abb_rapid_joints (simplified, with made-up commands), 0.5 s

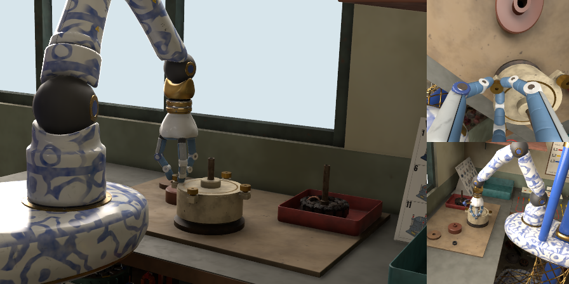R joints -45 26 -24 121 17 37 63, 411 160 116, 0 0 -100, 59 -80 0, 17, tips 0 -17 147, 13 6 145, -13 13 146. Torso joints 557. Base. Camera -407 -1039 473, 60 78 -19, 80 -60 3
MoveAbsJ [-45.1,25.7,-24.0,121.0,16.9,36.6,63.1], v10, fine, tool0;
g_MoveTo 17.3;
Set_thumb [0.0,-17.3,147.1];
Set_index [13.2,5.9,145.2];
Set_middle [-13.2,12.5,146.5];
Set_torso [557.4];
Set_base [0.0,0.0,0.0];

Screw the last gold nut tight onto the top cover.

MoveAbsJ [-51.3,27.0,-31.7,121.3,23.0,37.6,85.0], v80, fine, tool0;
g_MoveTo 2.6;
Set_thumb [1.0,-0.8,139.7];
Set_index [-1.8,4.4,138.3];
Set_middle [-2.0,-10.8,135.5];
Set_base [-0.1,-0.1,0.0];
